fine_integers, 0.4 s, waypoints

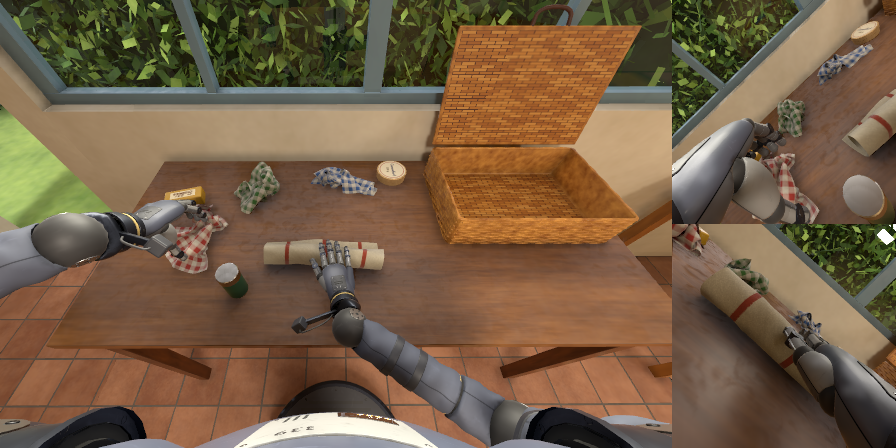R 443 17 -2, 39 7 -92, 90 17 39, 31, tips 55 104 75, 26 146 94, 4 153 102, -18 145 97, -40 124 83. L 451 319 204, 17 -3 -99, -97 17 -17, 80, tips 15 1 125, 21 -94 125, 4 -94 125, -13 -95 122, -27 -93 108. Base. Head 0 52. Camera 124 0 664, 62 0 -79, 0 -100 0
44321,1683,-205,18229,21864,4419,3095,5501,10363,7467,2631,14586,9397,440,15329,10181,-1765,14510,9716,-4049,12437,8317,45146,31892,20381,-19471,23174,-2012,8008,1523,91,12464,2099,-9419,12537,405,-9415,12532,-1261,-9497,12175,-2702,-9276,10784,0,0,0,11,9070

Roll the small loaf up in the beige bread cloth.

46566,1780,-415,18314,21970,4273,2836,5498,10362,7473,2731,14086,9997,443,15355,10164,-1742,14416,9808,-3981,12221,8572,45215,31907,20335,-19478,23181,-2006,8033,1539,59,12447,2093,-9412,12527,411,-9482,12531,-1236,-9436,12158,-2764,-9569,10652,-4,1,1,8,9070
